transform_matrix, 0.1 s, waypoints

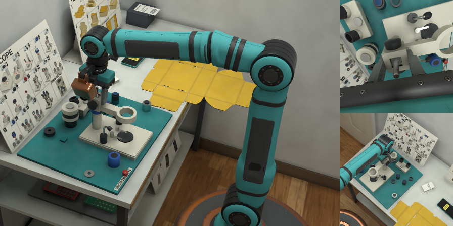R 631 -76 158, 0 0 -100, -98 22 0, 44. Camera 249 1182 1158, 8 -78 -62, -98 -18 10
matrix: -0.218 -0.976 0.001 0.631 -0.976 0.218 0.002 -0.076 -0.002 -0.001 -1.000 0.158; gripper: 0.044

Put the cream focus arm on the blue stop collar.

matrix: -0.225 -0.974 -0.001 0.631 -0.974 0.225 0.004 -0.076 -0.004 0.002 -1.000 0.153; gripper: 0.034
